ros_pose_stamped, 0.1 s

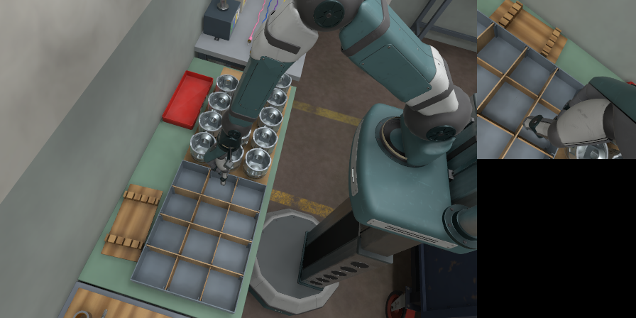R 445 68 243, -48 11 -87, 86 -11 -49, 0, tips 46 41 121, 19 43 117, 5 43 114. Base. Camera 391 491 1069, 3 -51 -86, -96 -27 12
pose: {position: {x: 0.4453, y: 0.0684, z: 0.2431}, orientation: {x: -0.731, y: -0.634, z: 0.152, w: 0.204}}
gripper: {position: 0.0000}
thumb: {thumb_x: 0.0462, thumb_y: 0.0411, thumb_z: 0.1211}
index: {index_x: 0.0190, index_y: 0.0427, index_z: 0.1173}
middle: {middle_x: 0.0049, middle_y: 0.0430, middle_z: 0.1142}
base: {forward: 0.0000, left: 0.0000, turn_left: 0.000}

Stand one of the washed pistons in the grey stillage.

pose: {position: {x: 0.4454, y: 0.0684, z: 0.2433}, orientation: {x: -0.730, y: -0.634, z: 0.152, w: 0.204}}
gripper: {position: 0.0450}
thumb: {thumb_x: 0.0351, thumb_y: 0.0028, thumb_z: 0.1242}
index: {index_x: 0.0154, index_y: 0.0906, index_z: 0.1220}
middle: {middle_x: 0.0039, middle_y: 0.0757, middle_z: 0.1217}
